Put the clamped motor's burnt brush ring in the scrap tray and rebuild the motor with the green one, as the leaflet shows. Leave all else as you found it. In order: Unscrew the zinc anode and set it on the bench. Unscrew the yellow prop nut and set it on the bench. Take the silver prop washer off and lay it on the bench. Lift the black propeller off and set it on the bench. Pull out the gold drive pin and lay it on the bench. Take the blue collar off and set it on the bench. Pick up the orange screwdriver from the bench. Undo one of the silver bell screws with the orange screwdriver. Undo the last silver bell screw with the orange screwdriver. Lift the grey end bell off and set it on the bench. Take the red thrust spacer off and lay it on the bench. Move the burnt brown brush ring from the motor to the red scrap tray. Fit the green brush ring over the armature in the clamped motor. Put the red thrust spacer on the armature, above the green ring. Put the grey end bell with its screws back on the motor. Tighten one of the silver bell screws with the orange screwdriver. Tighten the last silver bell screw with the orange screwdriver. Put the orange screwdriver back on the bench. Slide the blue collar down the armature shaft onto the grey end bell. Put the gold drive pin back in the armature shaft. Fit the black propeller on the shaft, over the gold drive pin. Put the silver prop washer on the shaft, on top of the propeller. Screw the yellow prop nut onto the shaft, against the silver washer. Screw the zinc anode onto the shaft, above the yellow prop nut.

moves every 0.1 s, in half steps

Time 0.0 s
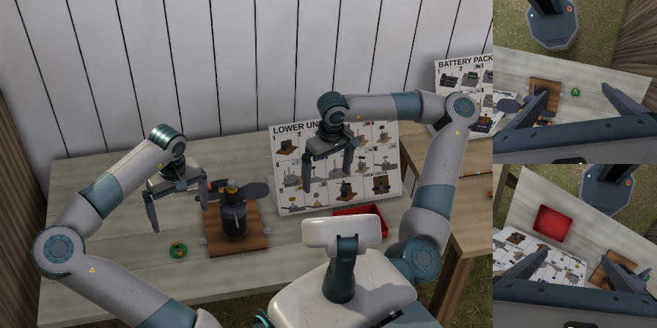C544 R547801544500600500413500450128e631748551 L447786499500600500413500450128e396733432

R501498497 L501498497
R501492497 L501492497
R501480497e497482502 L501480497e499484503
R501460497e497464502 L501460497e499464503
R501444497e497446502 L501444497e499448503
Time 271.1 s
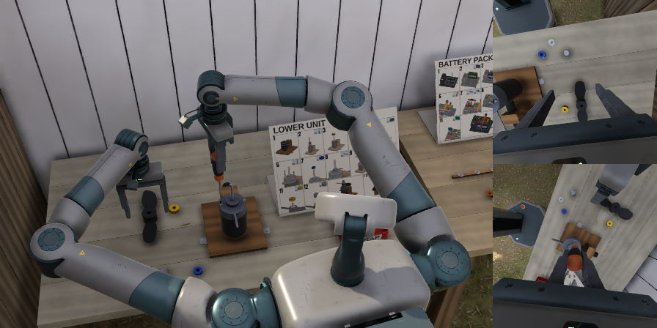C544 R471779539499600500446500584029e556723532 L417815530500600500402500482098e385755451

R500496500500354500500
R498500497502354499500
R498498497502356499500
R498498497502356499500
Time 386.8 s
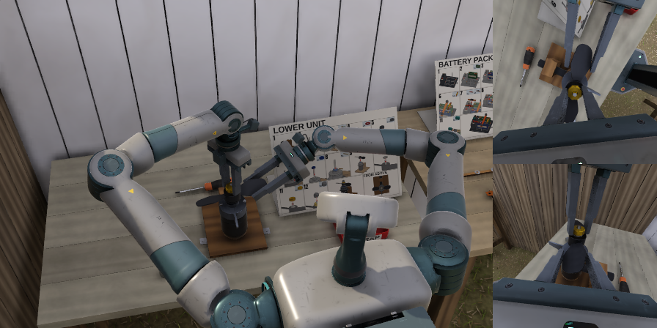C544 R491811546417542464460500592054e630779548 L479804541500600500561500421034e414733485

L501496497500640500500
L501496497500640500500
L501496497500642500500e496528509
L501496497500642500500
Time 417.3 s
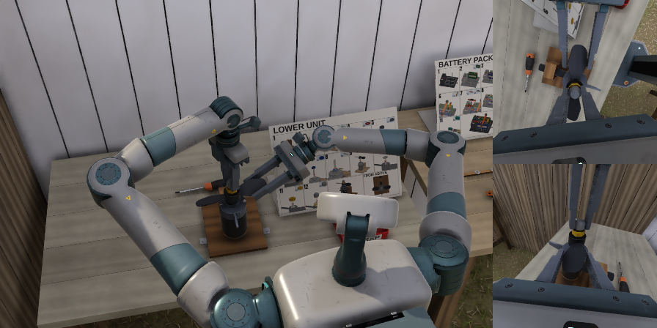C544 R491811546417542464460500592054e630779548 L479800541500600500550500413027e412741488

L501502497500646500500
L499502498500646500500
L500502496501646502500e501526509
L500502496501646502500
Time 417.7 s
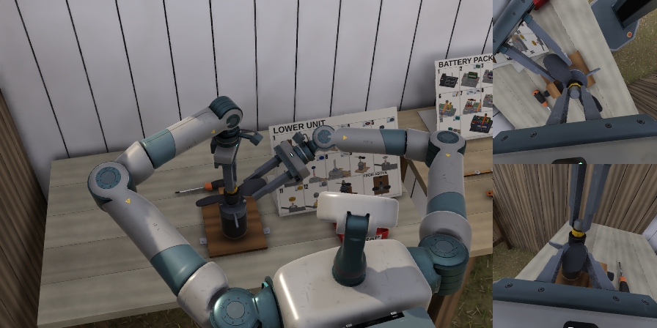C544 R491811546417542464460500592054e630779548 L479800541500600500469500405027e412745489

L500502496501646502500
L499502498500646500500
L499502498498646501500e505524511
L501502497499646503500
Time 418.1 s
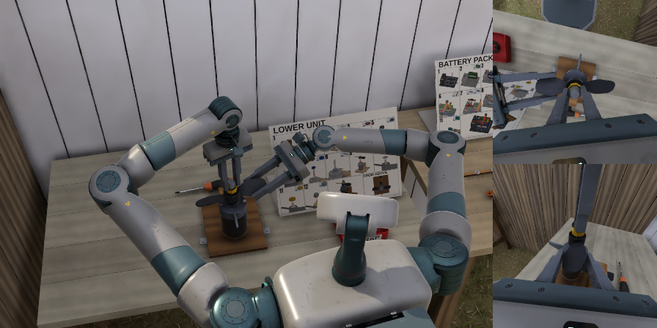C544 R491811546417542464460500592054e630779548 L479800541501600500409501459027e412749490

L501502497501646502500
L501502497501646502500
L499502498500646500500e503524508
L499502498500638500500
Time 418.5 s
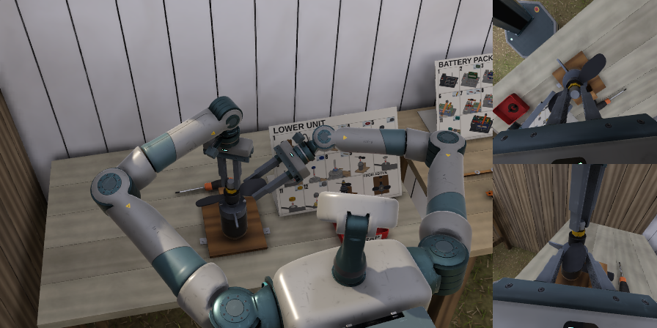C544 R491811546417542464460500592053e630779548 L479800541501600500408500540027e412753491

L499502498501600502500
hold
L501502497501520502500
hold
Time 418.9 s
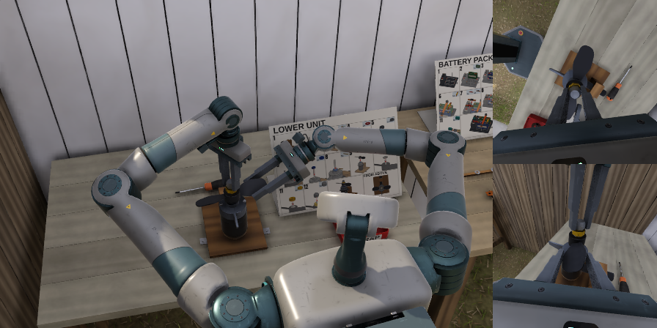C544 R491811546417542464460500592053e630779548 L479800541500600500426500568027e412754491

hold
hold
L498502497500500500512
hold
hold
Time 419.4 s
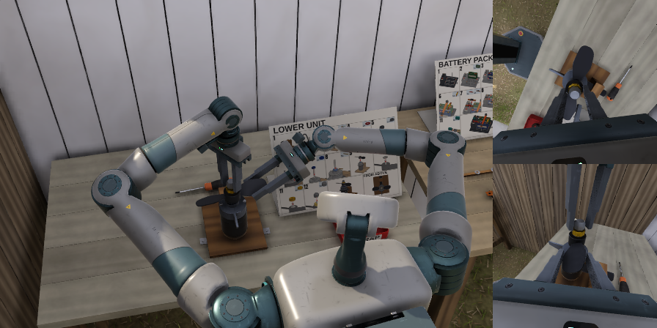C544 R491811546417542464460500592054e630779548 L479801541500600500427500568039e412754491

hold
L502498496501476502500e503492501
L502498499500432500500e499464491
L502498499500390500500
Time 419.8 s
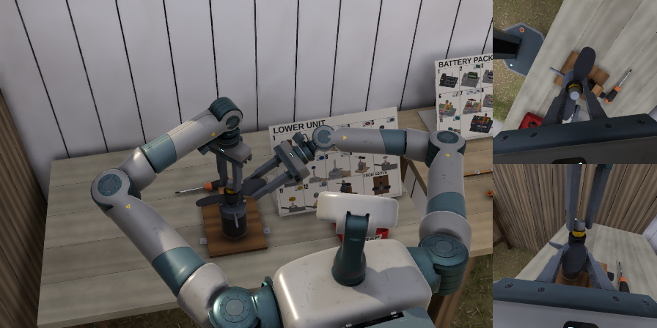C544 R491811546417542464460500592054e630779548 L479801541500600500419500558039e412753491

L501496497500366500500e501456490
L500498496500358500500
L501498497500356500500
L501498497500356500500
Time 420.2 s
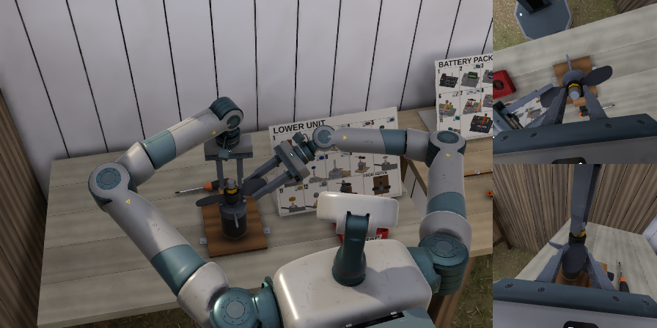C544 R491811546417542464460500592053e630779548 L479801540500600500401500483039e412746489

L502498499502356499500e501478494
L501498497502356499500
L501498497501356497500
L501498497501358497500e503476493
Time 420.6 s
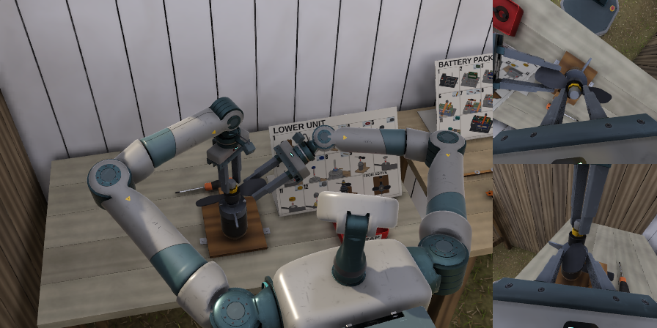C544 R491811546417542464460500592053e630779548 L479801541500600500446500416039e412742488

L501496497499358498500
L501498497500358500500
L502498496500356500500
L502498499500358500500e507474496
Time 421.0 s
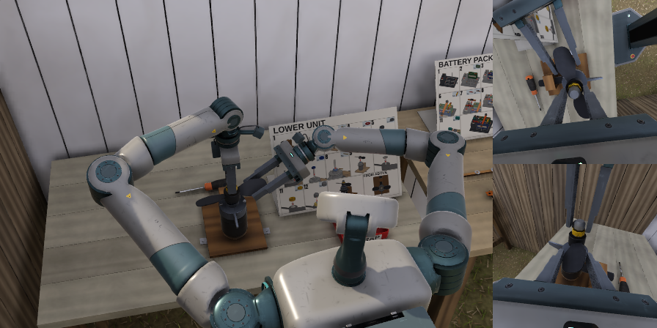C544 R491811546417542464460500592054e630779548 L479801540500600500525500403039e413738487

L502498499500360500500
L499498498502360499500e505484497
L501498497502360499500
L499498498502358499500
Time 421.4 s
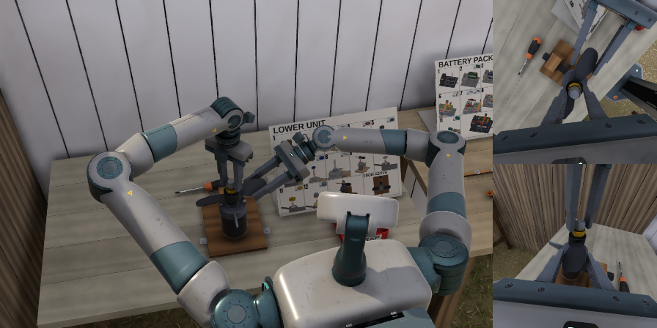C544 R491811546417542464460500592054e630779548 L479801541500600500588500452039e413734486

L502498499500358500500
L502498499500356500500e511468495
L501498497500356500500
L501498497500376500500
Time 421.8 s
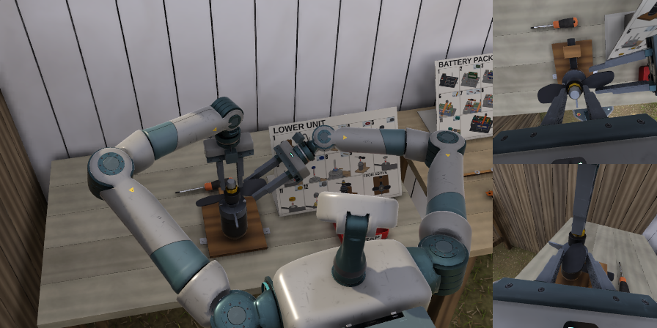C544 R491811546417542464460500592054e630779548 L479801541500600500598500522039e415729484

L501498497500422500500
L501498497500464500500
hold
L501498497500498500461
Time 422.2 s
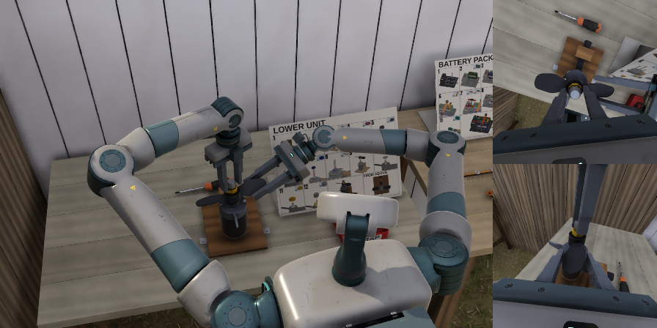C544 R491811546417542464460500592054e630779548 L479801541500600500578500563039e416727484

hold
hold
hold
L501498497500520500500
L501498497500564500500
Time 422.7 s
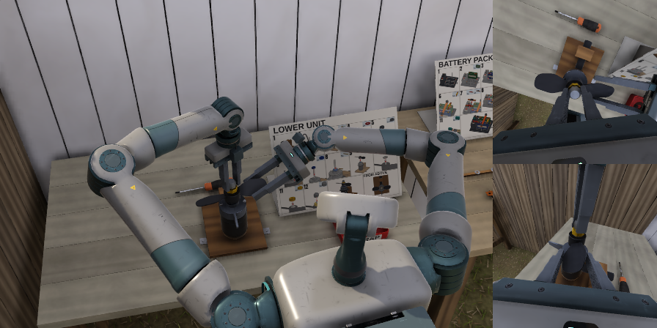C544 R491811546417542464460500592053e630779548 L479801541500600500578500563028e416727484

L501498497500604500500
L501498497500630500500e492532510
L501498497500638500500
L501498497500640500500
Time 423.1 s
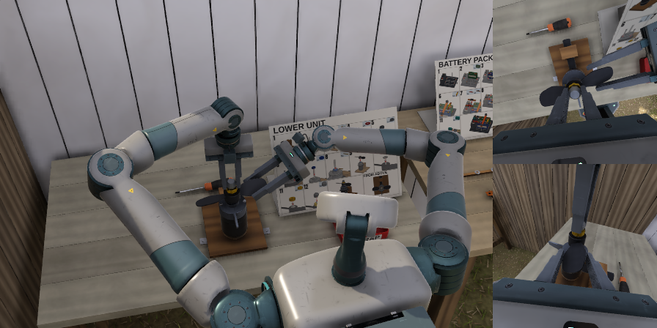C544 R491811546417542464460500592054e630779548 L479801541500600500600500500028e414732485

L501498497500640500500
L501498497500640500500e495532510
L501498497500640500500
L500498496500640500500
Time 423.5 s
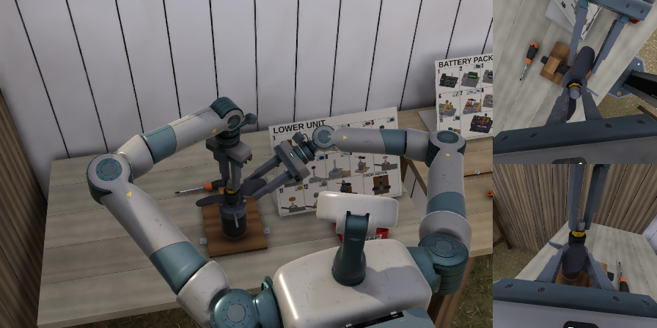C544 R491811546417542464460500592054e630779548 L479801541500600500576500435028e413737487

L500498496500640500500
L500498496500640500500e498526508
L501496497500640500500
L501496497501640502500
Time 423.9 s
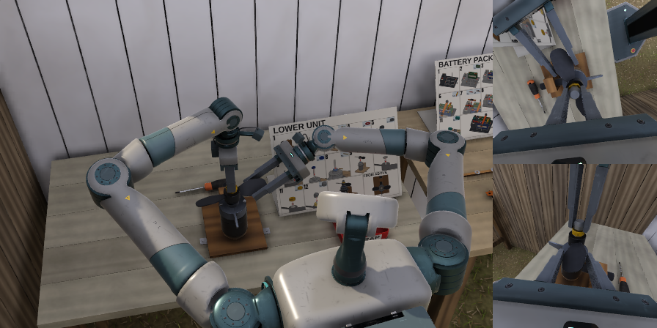C544 R491811546417542464460500592054e630779548 L479801541501600500495500400028e412741487

L501496497501640502500
L501496497501640502500e501524509
L501496497501640502500
L501496497501640502500
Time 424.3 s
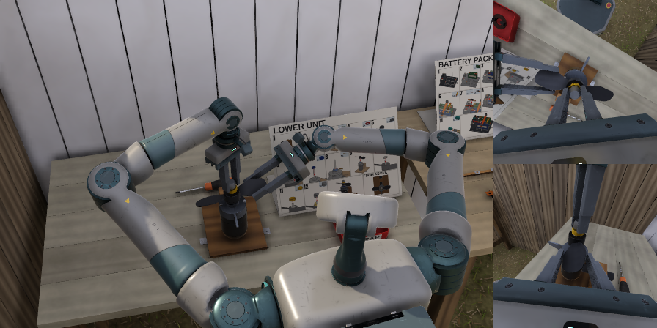C544 R491811546417542464460500592054e630779548 L479801541501600501424501434028e412745489

L499496498501640502500
L499496498501640502500e504520510
L499496498501640502500
L501496497501642502500
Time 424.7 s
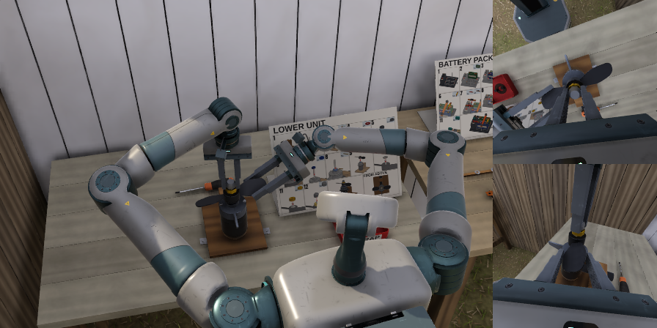C544 R491811546417542464460500592054e630779548 L479801541501600500400501509028e412749490

L501496497501620502500
L501496497501578502500
hold
hold
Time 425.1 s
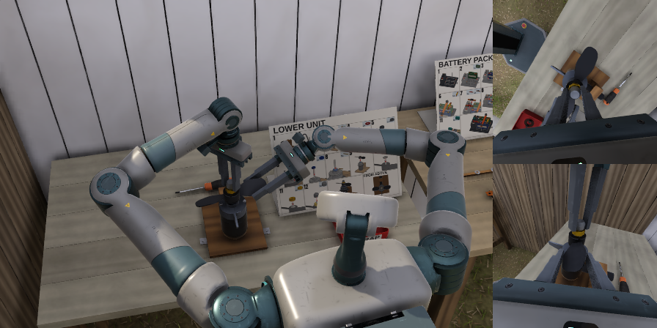C544 R491811546417542464460500592054e630779548 L479801541501600500419500559028e412752491

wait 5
L501494497
hold
hold
L501494497500500500511
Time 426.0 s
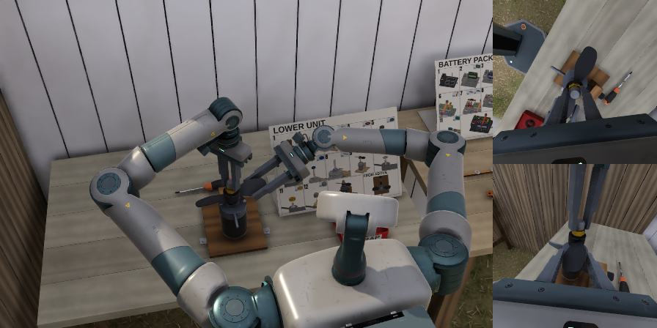C544 R491811546417542464460500592054e630779548 L479801541501600500420500560028e412752491

hold
hold
hold
L499500498501496502500
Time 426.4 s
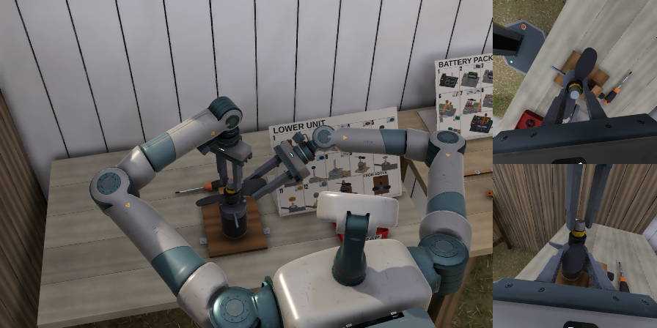C544 R491811546417542464460500592054e630779548 L479800541501600500420500560039e412752491

L499498498500460500500
L501498497500414500500e504484500
L501498497500378500500
L501498497500362500500
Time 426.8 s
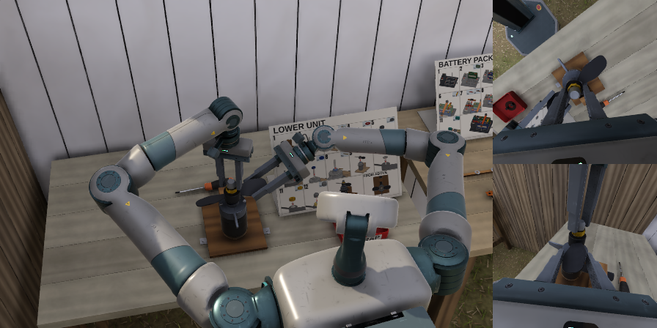C544 R491811546417542464460500592053e630779548 L479800541500600500401500516039e412750490

L501498497500358500500
L501498497499356498500e501478494
L501498497499356498500
L501496497500356500500
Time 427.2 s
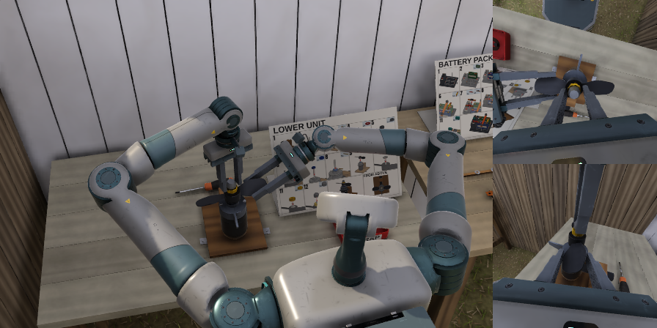C544 R491811546417542464460500592053e630779548 L479800541500600500421500438039e412746489

L501498497500356500500
L501498497500356500500e501478494
L501498497502356499500
L502498499502356499500
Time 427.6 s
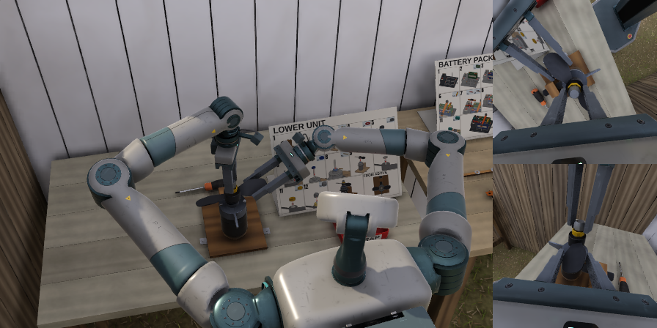C544 R491811546417542464460500592053e630779548 L479800541500600500493500400039e412742488

L502498496502358499500e503476493
L503498498500358500500
L502496499500358500500
L502498499500356500500e507474496
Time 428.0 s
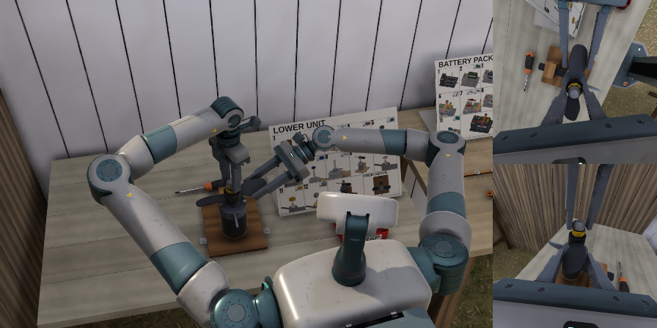C544 R491811546417542464460500592053e630779548 L479800541500600500569500427039e413737487

L499498498502356499500
L501498497502356499500e506470491
L501498497502356499500
L501498497500356500500
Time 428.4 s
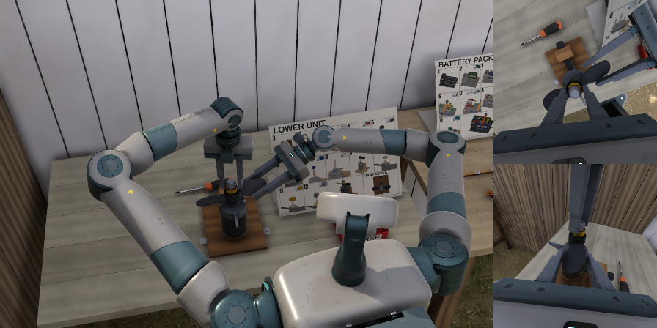C544 R491811546417542464460500592053e630779548 L479800541500600500600500502039e414732485

L499498498499356498500e511468495
L500498500499362498500
L499498498500398500500
L501498497
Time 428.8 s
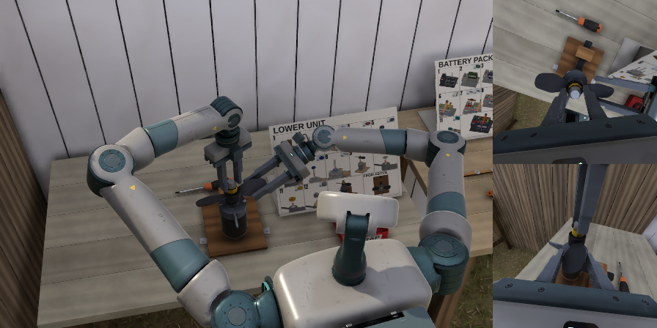C544 R491811546417542464460500592053e630779548 L479800541500600500577500564039e415727484

hold
L502498499500496500461
hold
hold
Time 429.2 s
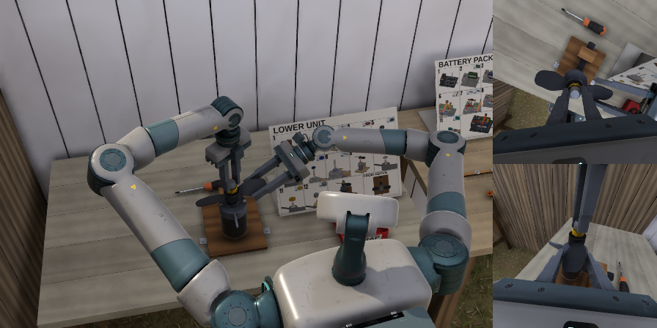C544 R491811546417542464460500592053e630779548 L479800541500600500571500571028e416726484

L501498497
L501498497502504499500
L501498497502540499500
L501498497502584499500
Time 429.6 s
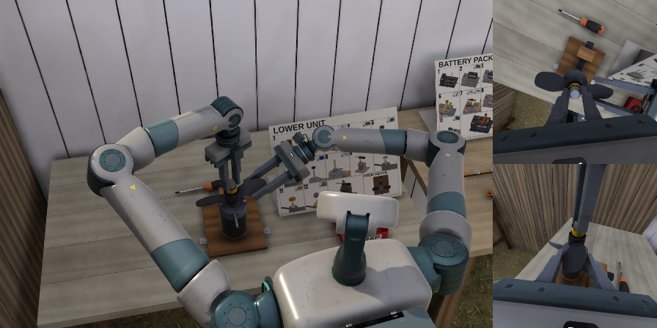C544 R491811546417542464460500592053e630779548 L479800541500600500578500562028e416727484

L501498497500620500500
L501498497500636500500e492534510
L501498497500640500500
L501498497500640500500
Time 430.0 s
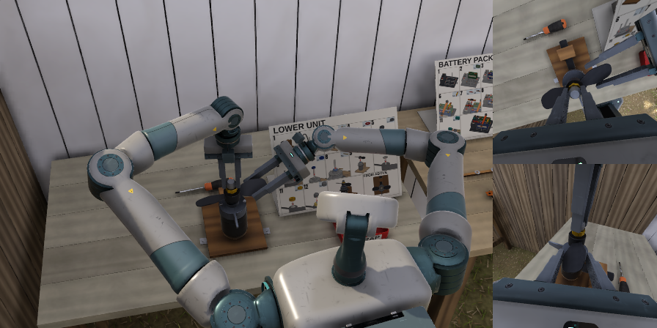C544 R491811546417542464460500592054e630779548 L479800541500600500600500491028e414732485

L501498497500640500500
L501498497500640500500e495532510
L500498496500640500500
L500498496500640500500
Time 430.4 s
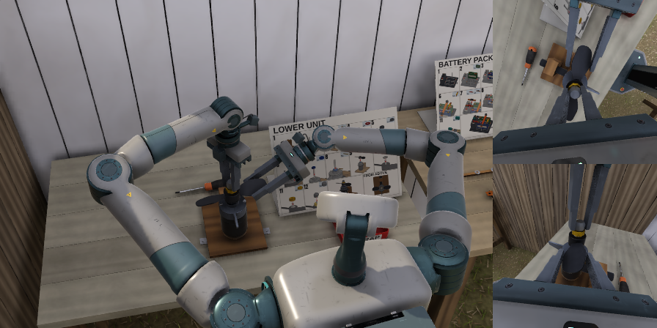C544 R491811546417542464460500592054e630779548 L479800541500600500562500421028e413737487

L500498496500640500500e498526508
L501498497500640500500
L501498497500640500500
L501498497500640500500
